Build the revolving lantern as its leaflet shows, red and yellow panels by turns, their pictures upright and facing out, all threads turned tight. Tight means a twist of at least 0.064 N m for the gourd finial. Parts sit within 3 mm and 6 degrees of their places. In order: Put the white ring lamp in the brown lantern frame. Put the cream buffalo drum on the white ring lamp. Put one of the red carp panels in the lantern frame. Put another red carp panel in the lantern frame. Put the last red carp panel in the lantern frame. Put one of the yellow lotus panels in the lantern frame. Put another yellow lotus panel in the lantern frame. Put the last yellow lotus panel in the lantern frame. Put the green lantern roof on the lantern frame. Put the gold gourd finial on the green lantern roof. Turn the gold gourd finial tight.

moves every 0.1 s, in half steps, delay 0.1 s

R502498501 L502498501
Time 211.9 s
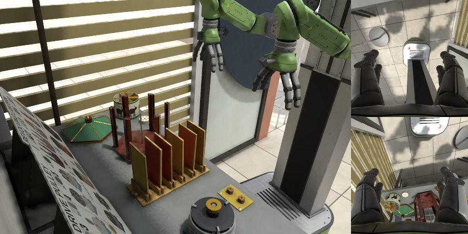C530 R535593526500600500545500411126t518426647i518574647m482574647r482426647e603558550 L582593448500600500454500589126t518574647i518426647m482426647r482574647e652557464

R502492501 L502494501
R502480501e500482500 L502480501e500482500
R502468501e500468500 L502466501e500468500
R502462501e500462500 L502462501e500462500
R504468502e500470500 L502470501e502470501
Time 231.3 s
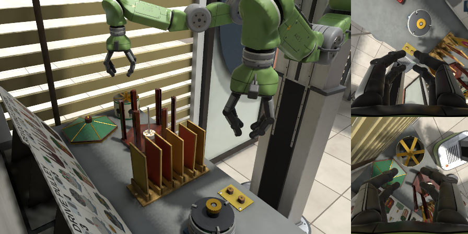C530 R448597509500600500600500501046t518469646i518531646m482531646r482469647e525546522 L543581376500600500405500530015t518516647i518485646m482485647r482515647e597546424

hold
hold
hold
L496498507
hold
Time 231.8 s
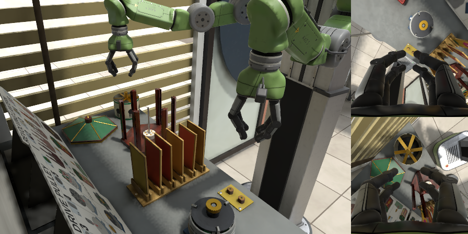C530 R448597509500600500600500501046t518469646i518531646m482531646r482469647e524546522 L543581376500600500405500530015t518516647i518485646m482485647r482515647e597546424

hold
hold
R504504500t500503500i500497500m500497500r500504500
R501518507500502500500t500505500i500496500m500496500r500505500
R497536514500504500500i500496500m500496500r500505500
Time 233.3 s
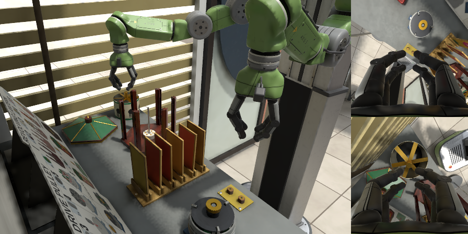C530 R447615515500600500600500496025t518479647i518520646m482521646r482480646e524553524 L543581376500600500405500530015t518516647i518485646m482485647r482515647e597546424

hold
hold
hold
R501498503
hold
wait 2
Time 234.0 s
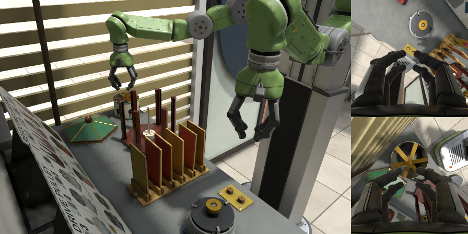C530 R447615515500600500600500496027t518478647i518521646m482521646r482478647e524553524 L543581376500600500405500530015t518516647i518485646m482485647r482515647e597546424

R504508502500502500500
R504516502
R504528502
R503536504501500503500
R503534504
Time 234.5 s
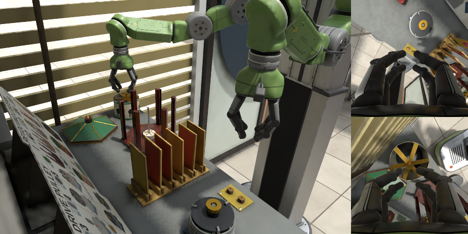C530 R448621516500600500600500495027t518478647i518521646m482521646r482478647e524555524 L543581376500600500405500530015t518516647i518485646m482485647r482515647e597546424

R502526501
R502516501
R503510499
hold
R502500501
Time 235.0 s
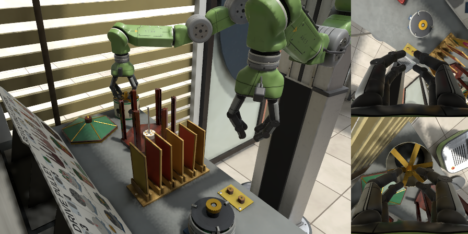C530 R448626516500600500600500495027t518478647i518521646m482521646r482478647e525557524 L543581376500600500405500530015t518516647i518485646m482485647r482515647e597546424

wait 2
Rt500503500i500498500m500498500r500503500
R502498501500502500500t500509500i500492500m500492500r500508500
Rt500502499i500498499m500498499r500502499
R503498499500500500500t500507498i500489497m500490497r500511497
Rt500504500i500497500m500497500r500504500
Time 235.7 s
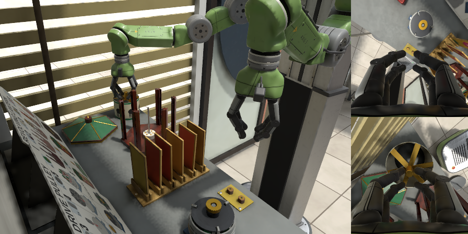C530 R447626516500600500600500494016t518484646i518516645m482516645r482484646e524557524 L543581376500600500405500530015t518516647i518485646m482485647r482515647e597546424

Rt500503501i500498501
Rt500497500i500503501m500499502r500502501
R504498502t500502499i500498500m500499500r500501500
R502490501t500510497i500488496m500490496r500510496
R502474501500502500500t500516494i500479491m500482491r500518491
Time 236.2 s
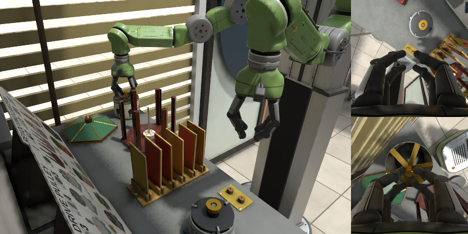C530 R448625516500600500600500494013t518485646i518515646m482513646r482488646e525556524 L543581376500600500405500530015t518516647i518485646m482485647r482515647e597546424

R502452501500512500500t500517492i500476488m500480490r500520489
R502430501500524500500t500515493i500478489m500487493r500514493
R503406499500542500500i500479490m500487494r500513494
R503388499500558500500t500514494i500480491m500488495r500512495
R507382495498566499500m500489495
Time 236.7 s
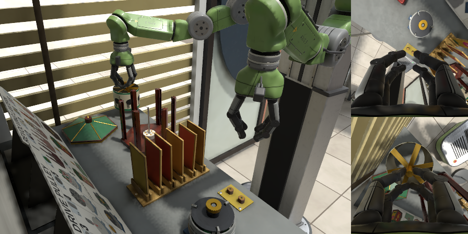C530 R447608516499600500596501471009t518488646i518514646m482506643r482495643e525551524 L543581376500600500405500530015t518516647i518485646m482485647r482515647e597546424

R509384487499570497500t500513495i500481492r500511495
R515392474499572497500i500482492m500490495r500510495
R522402460501572498500t500512495i500483493m500491496
R533418443501572498500t500511495i500484493m500492496r500508496
R541436425499572497500t500510496i500485494m500493497r500507497
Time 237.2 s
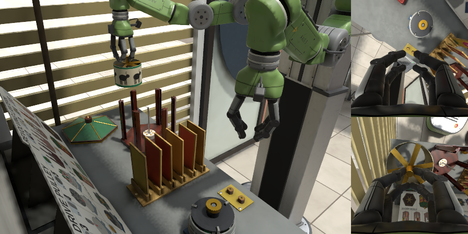C530 R452577507499600500552501415010t518488646i518514646m482506644r482495644e525541521 L543581376500600500405500530015t518516647i518485646m482485647r482515647e597546424

R549460413499570497500
R556480405499570497500i500486494m500494497r500506497
R557496401499570497500t500509496
R555504402499566497500i500487495m500495498
R549510415498554499500r500505498
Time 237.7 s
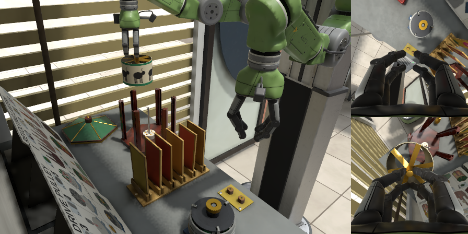C530 R465572485500600501497501400010t518488647i518514646m482507644r482495644e532538512 L543581376500600500405500530015t518516647i518485646m482485647r482515647e597546424

R539512434498540499500
R526514455498526499500
R518514473498516499500
R510512489498510499500
R505510498
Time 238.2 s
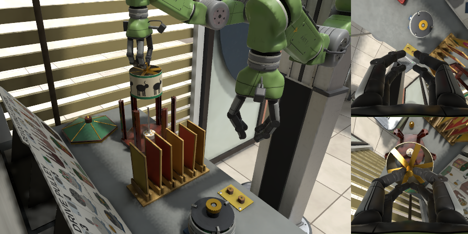C530 R473576471500600500467500405010t518488646i518514646m482507644r482494644e535542508 L543581376500600500405500530015t518516647i518485646m482485647r482515647e597546424

R502504501
R502500501500500500500
hold
hold
hold
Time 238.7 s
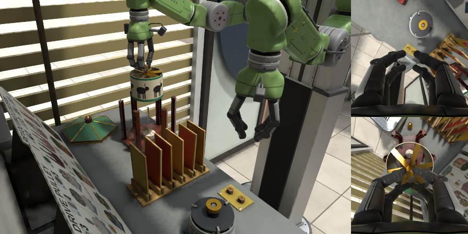C530 R473577471500600500467500406010t518488646i518514646m482507644r482494644e535542508 L543581376500600500405500530015t518516647i518485646m482485647r482515647e597546424

hold
hold
R502500505
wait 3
R502510501
R504522502502500501500
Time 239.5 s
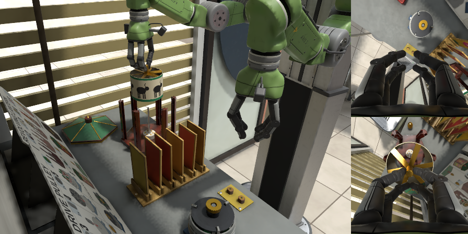C530 R473577471500600500467500406010t518488646i518514646m482507644r482494644e535543508 L543581376500600500405500530015t518516647i518485646m482485647r482515647e597546424

R504538502e506520501
R504550502e511522505
R504566502
R501578503
R501584503
